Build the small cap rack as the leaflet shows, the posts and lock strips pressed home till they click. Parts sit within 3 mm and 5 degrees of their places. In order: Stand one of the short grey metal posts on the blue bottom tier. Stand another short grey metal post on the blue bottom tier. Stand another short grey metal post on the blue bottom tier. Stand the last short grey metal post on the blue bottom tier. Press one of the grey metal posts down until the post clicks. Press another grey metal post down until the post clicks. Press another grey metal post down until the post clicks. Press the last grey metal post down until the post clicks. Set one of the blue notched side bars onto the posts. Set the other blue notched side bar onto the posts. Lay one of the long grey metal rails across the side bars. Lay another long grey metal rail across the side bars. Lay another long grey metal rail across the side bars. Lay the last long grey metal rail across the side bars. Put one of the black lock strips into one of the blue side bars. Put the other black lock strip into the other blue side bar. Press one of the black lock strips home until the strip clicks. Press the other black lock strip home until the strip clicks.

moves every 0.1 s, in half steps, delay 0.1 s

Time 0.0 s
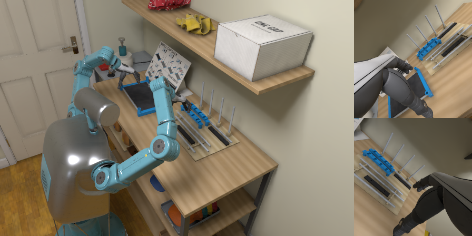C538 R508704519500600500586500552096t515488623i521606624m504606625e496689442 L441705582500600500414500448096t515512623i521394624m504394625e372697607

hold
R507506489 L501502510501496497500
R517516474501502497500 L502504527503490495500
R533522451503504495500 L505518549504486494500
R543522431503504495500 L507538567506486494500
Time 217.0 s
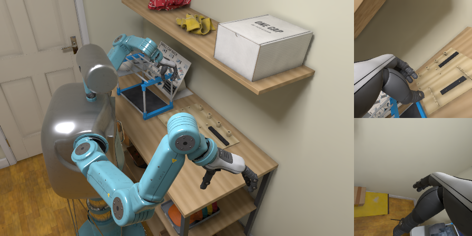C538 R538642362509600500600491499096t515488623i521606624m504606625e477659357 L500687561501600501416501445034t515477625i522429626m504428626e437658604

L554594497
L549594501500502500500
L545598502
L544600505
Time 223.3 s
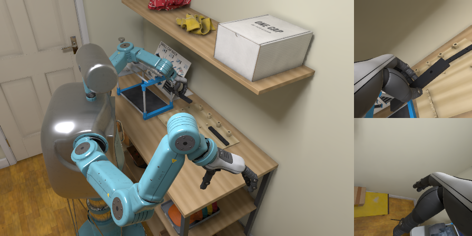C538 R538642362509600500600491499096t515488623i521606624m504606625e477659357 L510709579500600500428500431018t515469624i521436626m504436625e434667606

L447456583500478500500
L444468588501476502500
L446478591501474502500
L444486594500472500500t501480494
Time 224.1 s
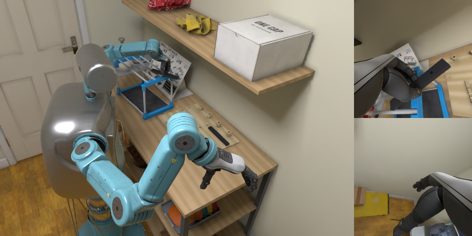C538 R538642362509600500600491499096t515488623i521606624m504606625e477658357 L487701617500600500459500409018t514470624i521437626m504435625e408674609

L442504593500468500500
L440504593502466499500e465518497
Re505502503 L439504589502466499500e473520496
L438502588502466499500
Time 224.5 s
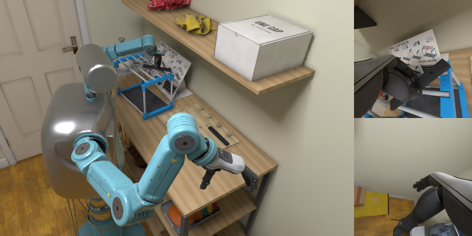C538 R538642362509600500600491498096t515488623i521606624m504606625e477659357 L476702634501600500479500402018t514470624i521437626m504435625e402676609

L436502586503464501500t503479493
L431502586501462502500
L429500584500462500500
L428498582502464499500
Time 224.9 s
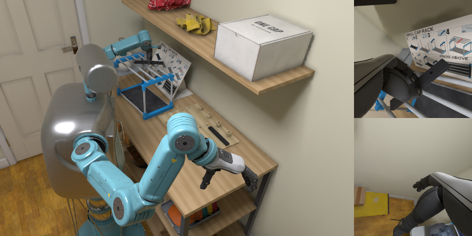C538 R538642362509600500600491499096t515488623i521606624m504606625e478659357 L462702653500600499506499400018t514470624i521437626m504435625e398679608

L427498579503464501500
L424496575503462501500
L421498574503462501500
L421498572503462501500
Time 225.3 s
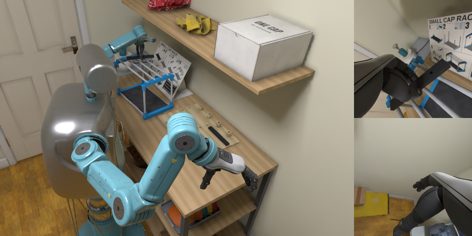C538 R538642362509600500600491499096t515488623i521606624m504606625e478659357 L444702671500600500536500407018t514470624i521437626m504435625e396678608

L421502568503464501500
L426506562502466499500
L443516546502472499500
L463520529503478501500
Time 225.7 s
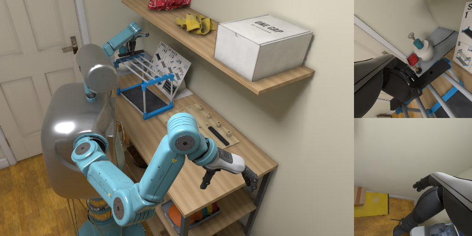C538 R538642362509600500600491499096t515488623i521606624m504606625e478659357 L429703684500600500557500418018t514470624i521437626m504435625e399677608

L483514512503488501500
hold
L500500500
hold
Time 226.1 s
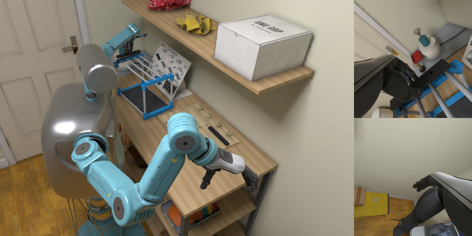C538 R538642362509600500600491499096t515488623i521606624m504606625e478659357 L426705686500600501562501421018t514470624i521437626m504435625e399677608

hold
L502502499500498500500
L502504499500496500500
L502504499498496501500t504479493
L502502499498496501500
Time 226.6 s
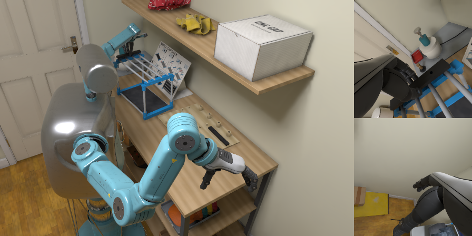C538 R538642362509600500600491499096t515488623i521606624m504606625e478659357 L427706686500600501563501422018t514470624i521437626m504435625e400677608

L502502499
hold
hold
hold
L498500501499502498500
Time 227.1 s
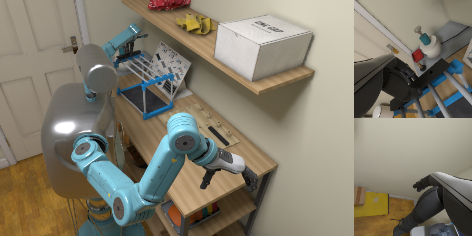C538 R538642362509600500600491499096t515488623i521606624m504606625e478659357 L427706685499600501564501423018t515470624i521437626m504436625e401677609

hold
L498500501499502498500
hold
L499498498500502500500
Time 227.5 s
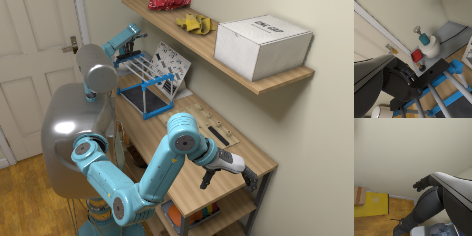C538 R538642362509600500600491499096t515488623i521606624m504606625e478659357 L427706686501600500563500422018t515470624i521437626m504436625e400677609

hold
L500500500
hold
hold
L500502500
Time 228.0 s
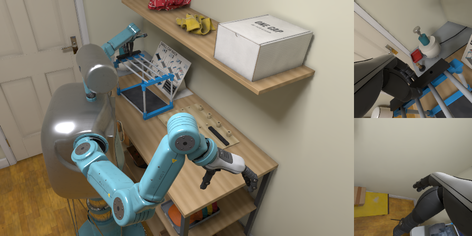C538 R538642362509600500600491499096t515488623i521606624m504606625e478659357 L427706685501600500562500422018t515470624i521437626m504436625e400677608

L500504500
L500506500
L500508500
L500508500
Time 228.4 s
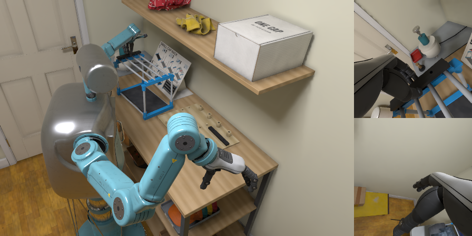C538 R538642362509600500600491499096t515488623i521606624m504606625e478659357 L427707685501600500562500422018t515470624i521437626m504436625e400677608

hold
L500502500
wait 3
Lt501489497i500507498m500503499
Lt500499500i500501500m500501500
Lt500501500i500499500m500499500
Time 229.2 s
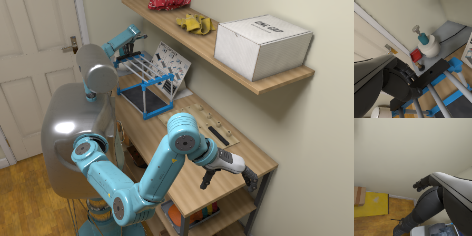C538 R538642362509600500600491499096t515488623i521606624m504606625e478659357 L427708685500600500562500422019t515470624i521436626m504435625e399677608

Lt500501500i500498500m500498500
Lt500501500i500498500m500497500
Lt500502500i500497500m500497500
Lt501507500i500493500m500493500
